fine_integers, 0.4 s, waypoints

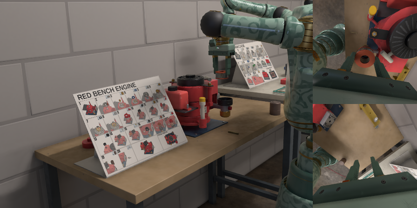R 469 -397 1111, 0 0 -100, 64 -77 0, 34. L 418 -6 1017, -1 0 -100, 90 -43 -1, 54. Base. Camera 66 1513 1263, 39 -89 -24, -92 -39 -5
46944,-39674,111140,-29497,-10746,49,3428,41843,-565,101748,-26533,-16676,110,5413,0,0,0

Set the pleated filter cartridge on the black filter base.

46934,-39666,111149,-29490,-10744,43,3428,41339,-4572,95587,-27843,-14569,57,5022,-10,6,-2
